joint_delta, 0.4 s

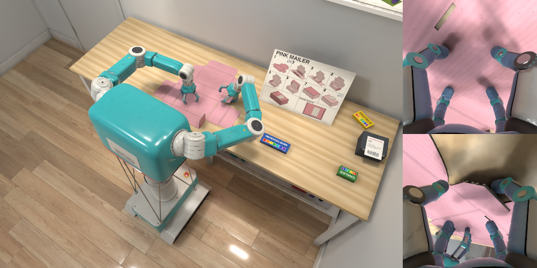R joints 62 40 -47 78 92 -78 -144, 543 -132 34, -4 52 -85, -100 -7 0, 75, tips 0 -45 123, 44 0 123, 0 44 123, -44 0 123. L joints 80 30 -74 97 -100 87 86, 429 51 15, 0 0 -100, 100 7 0, 75, tips 0 44 123, 44 0 123, 0 -44 123, -45 0 124. Torso joints 323. Base. Camera -380 -684 1322, 41 34 -84, 58 -82 -5

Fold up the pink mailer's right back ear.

R570467461504458454585501t500500500i502500500m500500500r500500500 L492496491496489493499501t500500500i496500501m500498500r497500500 B500500500
